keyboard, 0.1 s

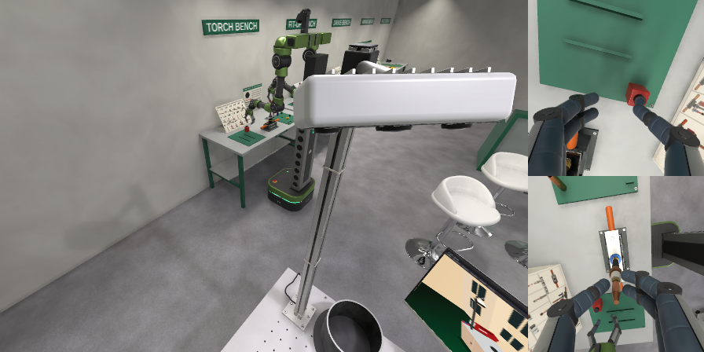R 88 772 2443, 1 100 0, 74 -1 -67, 15, tips 0 -17 146, 12 15 146, -12 16 146. L -147 953 2285, 1 100 0, -85 1 52, 47, tips 0 32 146, 12 -32 146, -12 -31 146. Base. Camera 1866, 1 59 81, 100 -1 0

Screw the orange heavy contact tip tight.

R> s1 e6 x8 thumb 0 1 0 index 0 -1 0 middle 0 -2 0 L> x1
